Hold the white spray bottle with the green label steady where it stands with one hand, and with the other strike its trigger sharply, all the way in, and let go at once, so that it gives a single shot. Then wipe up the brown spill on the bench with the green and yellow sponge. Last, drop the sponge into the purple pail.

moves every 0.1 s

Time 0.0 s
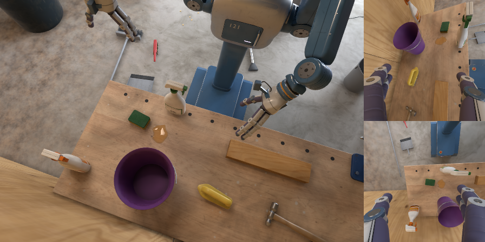C570 R445640377500600500595500469126t500425646i512574647m488574647e484601452 L551670314442578478521541589126t500575645i512426647m488426647e611597405

R501500503 L501500502
R501495503 L500495502
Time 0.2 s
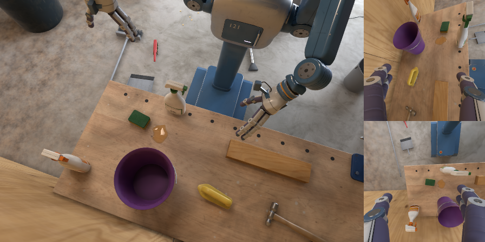C570 R445640377500600500595500469126t500425646i512574647m488574647e484601452 L552670314442578478521540589126t500575645i512426647m488426647e611597405

R501490503e497497471 L500489503e494499476
R501482503e496488472 L501481503e494490476
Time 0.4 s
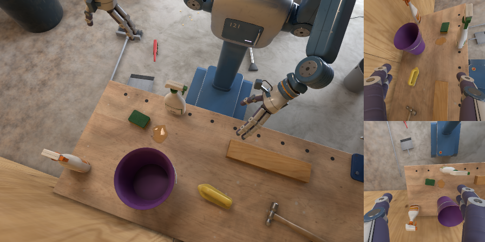C570 R445637377500600500595500469126t500425646i512574647m488574647e484600451 L551667314442578478521540589126t500575645i512426647m488426647e611595405

R501477504e496484472 L501476503e494486476
R501477504e497485472 L501477503e494487476
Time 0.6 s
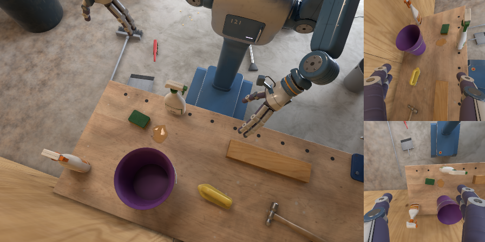C570 R445633377500600500595500469126t500425646i512574647m488574647e484595452 L552663314442578478521540589126t500575645i512426647m488426647e611590405

R501481503e496486473 L500481502e493488474
R501489503e496493472 L500488502e493495474
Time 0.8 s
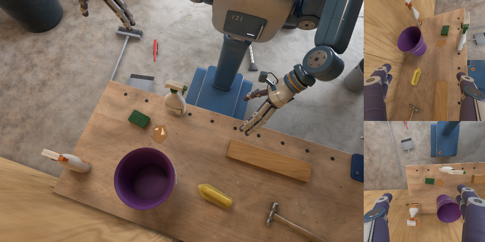C570 R445628377500600500595500469126t500425646i512574647m488574647e484590452 L552658314442578478521541589126t500575645i512426647m488426647e611586405

hold
hold
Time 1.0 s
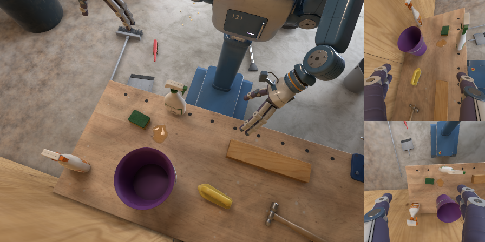C570 R445628377500600500595500469126t500425646i512574647m488574647e484589452 L552658314442578478521540589126t500575645i512426647m488426647e611584405

hold
hold
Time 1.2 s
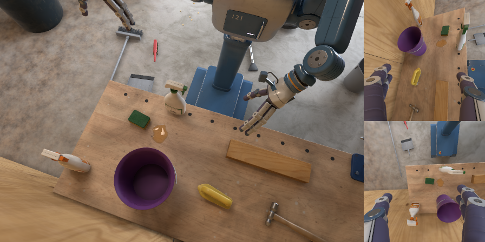C570 R445628377500600500595500469126t500425646i512574647m488574647e484589452 L551658314442578478521540589126t500575645i512426647m488426647e611585405

R502501503500501500500t500501500i500499500m500499500
R505506502501505497500t500512500i500488500m500488500
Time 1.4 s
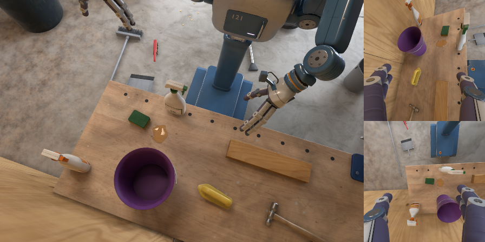C570 R445628377500600500595500468126t500426646i512573647m488573647e484589452 L552658314442578478521541589126t500575645i512426647m488426647e611585405

R509512501502509493500
R512518500503512491500t500510499i500490499m500490499
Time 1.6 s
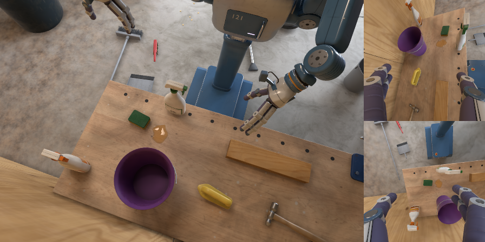C570 R448632377506600502592495461109t500436646i512562647m488562647e483590451 L552658314442578478521541589126t500575645i512426647m488426647e611585405

R514521500503514489500t500507499i500490499m500490499
R515522500503515489500t500506500i500489500m500489500
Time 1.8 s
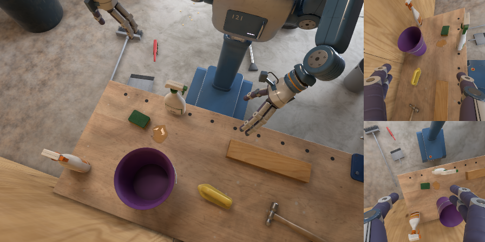C570 R451637376515599504586489451100t500440645i512557646m488557646e481590451 L552658314442578478521540589126t500575645i512426647m488426647e611585405

R514522501504515489500t500506500i500488500m500488500
R515522501504516489500t500506500i500488500m500488500
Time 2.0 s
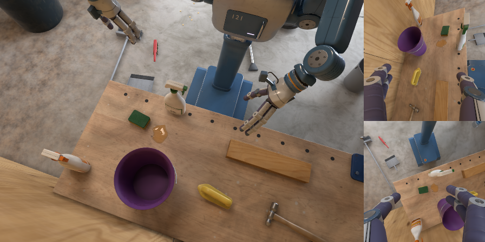C570 R454642376523597505579484441089t500443646i512550647m488550647e479592451 L552658314442578478521541589126t500575645i512426647m488426647e611585405

R515521500504516489500t500507500i500488500m500488500
R515521499504516489500t500508500i500495500m500495500
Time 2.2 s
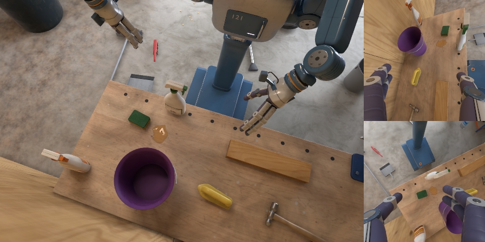C570 R457645375529596505573481434081t500446646i512544647m488544647e477593451 L552658314442578478521541589126t500575645i512426647m488426647e611585405

R514521499504515489500t500509500i500495500m500495500
R514521499504515489500t500509500i500497500m500497500
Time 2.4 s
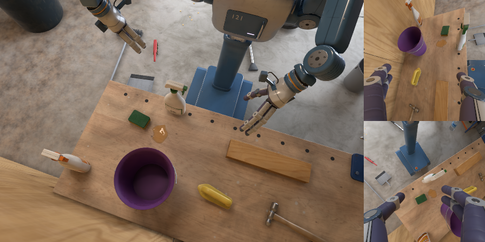C570 R460650374537593504563478426074t500451646i512542647m488542647e475594451 L552658314442578478521541589126t500575645i512426647m488426647e611585405

R514522499504516489500t500501500i500499500m500499500
R514521500504516490500t500506500i500492500m500492500
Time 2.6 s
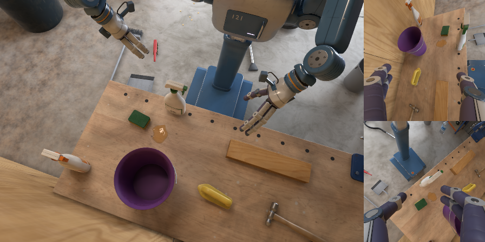C570 R464656373547588502549476416068t500455646i512540647m488540647e472596451 L552658314442578478521540589126t500575645i512426647m488426647e611585405

R514520500504516490500t500504500i500499500m500499500
R514520499504516490500
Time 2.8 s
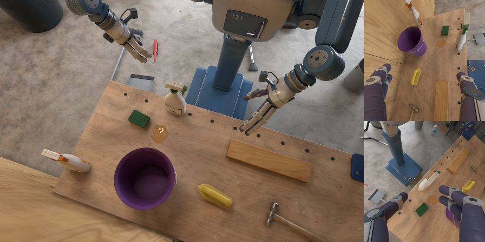C570 R467661372553585499537475410062t500458646i512537647m488537647e469598452 L552658314442578478521541589126t500575645i512426647m488426647e611585405

R514520499505516489500t500502500i500502500m500502500
R514520499505516489500
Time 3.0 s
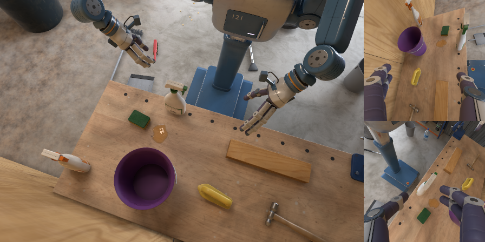C570 R471665371560580495524477406062t500459646i512539647m488539647e467600453 L552658314442578478521541589126t500575645i512426647m488426647e611585405

R514520499505515490500
R513520499505515490500
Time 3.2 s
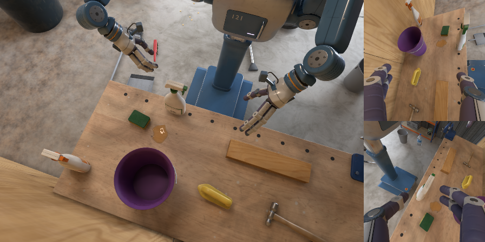C570 R474670369565576492512479403062t500460646i512539647m488539647e464603454 L551658314442578478521540589126t500575645i512426647m488426647e611585405

R513520499505516490500
R513519500505516490500
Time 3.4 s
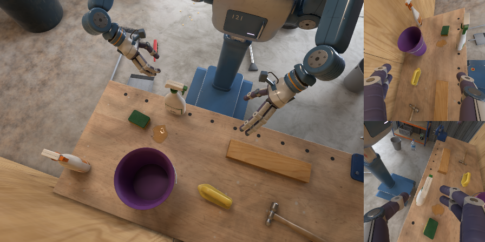C570 R476673369568572488502482402062t500460646i512539647m488539647e461605455 L552658314442578478521540589126t500575645i512426647m488426647e611585405

R513519500506516490500
R513519500506515491500
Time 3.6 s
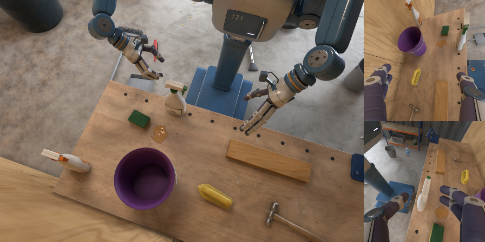C570 R479678367572568483489486402062t500460646i512539647m488539647e458609456 L552658314442578478521541589126t500575645i512426647m488426647e611585405

R513518501506515491500
R511516501505514491500
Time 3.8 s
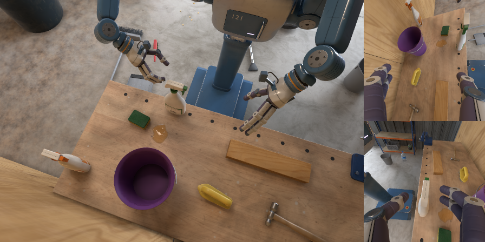C570 R483683366575562477475493403062t500460646i512539647m488539647e455612457 L552658314442578478521540589126t500575645i512426647m488426647e611585405

R509514502504512493500
R507511503504509494500
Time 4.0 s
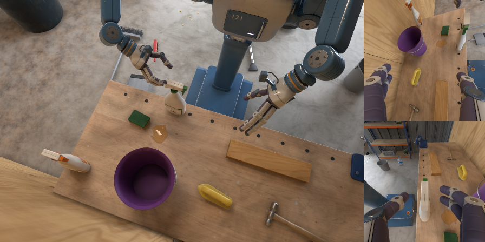C570 R485686365576559472467497405062t500460646i512539647m488539647e453615459 L551658314442578478521540589126t500575645i512426647m488426647e611585405

R505507505503507496500
R503504506502505498500
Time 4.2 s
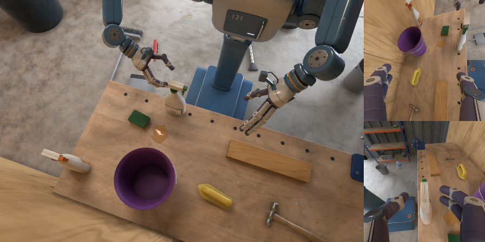C570 R486687364576558470464499407062t500460646i512539647m488539647e452616459 L551658314442578478521541589126t500575645i512426647m488426647e611585405

R501500507501502499500
hold
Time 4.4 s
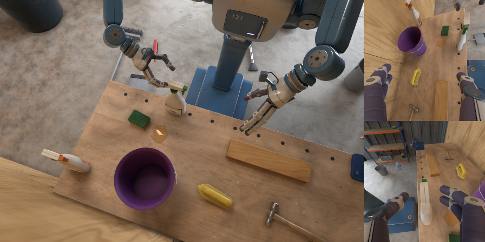C570 R487688364576557469463500407062t500460646i512539647m488539647e451617460 L552658314442578478521541589126t500575645i512426647m488426647e611585405

hold
hold
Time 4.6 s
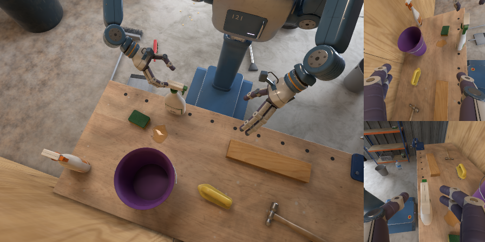C570 R487688364576557469463500407062t500460646i512539647m488539647e451617460 L552658314442578478521541589126t500575645i512426647m488426647e611585405

hold
hold
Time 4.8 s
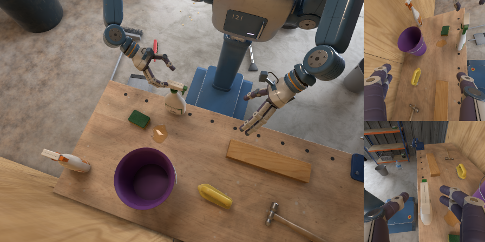C570 R487688364576557470463500407062t500460646i512539647m488539647e451617460 L552658314442578478521541589126t500575645i512426647m488426647e611585405

R499498508
hold
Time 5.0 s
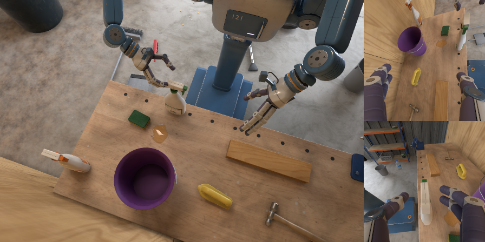C570 R487687365576557470463500407062t500460646i512539647m488539647e451617460 L552658314442578478521541589126t500575645i512426647m488426647e611585405

hold
hold
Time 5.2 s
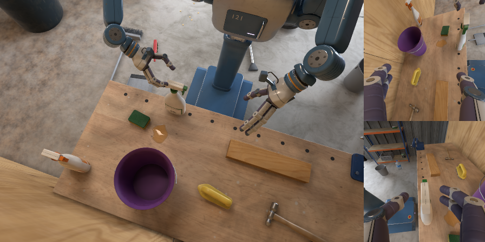C570 R487687365576557470463500407062t500460646i512539647m488539647e451617460 L552658314442578478521541589126t500575645i512426647m488426647e611585405

R502510506t500505500i500495500m500495500
R505521505
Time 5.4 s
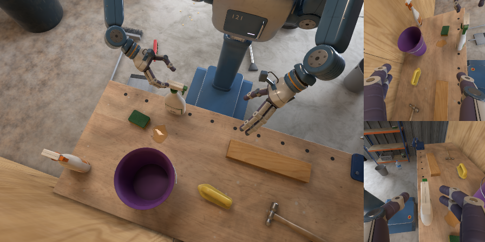C570 R488691364576557470463500407058t500462646i512537647m488537647e451617459 L552658314442578478521541589126t500575645i512426647m488426647e611585405

R506525504501501500500t500505500i500495500m500495500
R506523503t500505500i500495500m500495500
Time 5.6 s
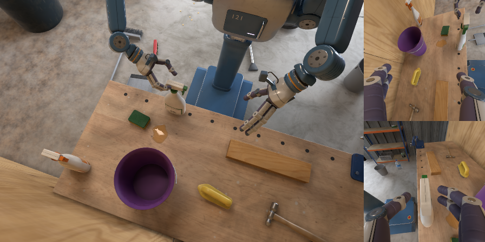C570 R489695364576557470463500407053t500464646i512534647m488534647e451618455 L552658314442578478521541589126t500575645i512426647m488426647e611585405

R505519503t500505500i500495500m500495500
R503514504500501501500t500505500i500495500m500495500
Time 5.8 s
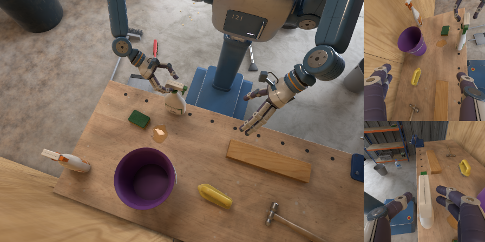C570 R490700363576557470462501407048t500467646i512532647m488532647e451618452 L551658314442578478521541589126t500575645i512426647m488426647e611585405

R501507506t500506500i500495500m500495500
Rt500506500i500495500m500495500
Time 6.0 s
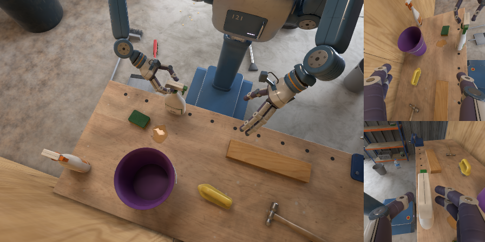C570 R491702363576557469462500407042t500470646i512529647m488529647e451618450 L552658314442578478521540589126t500575645i512426647m488426647e611585405

Rt500506500i500495500m500495500
Rt500506500i500495500m500495500
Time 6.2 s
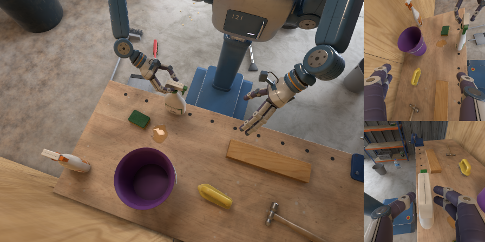C570 R491702363576557469462500407034t500475646i512525647m488525647e451618450 L552658314442578478521541589126t500575645i512426647m488426647e611585405

R499498506t500506500i500495500m500495500
Rt500506500i500495500m500495500
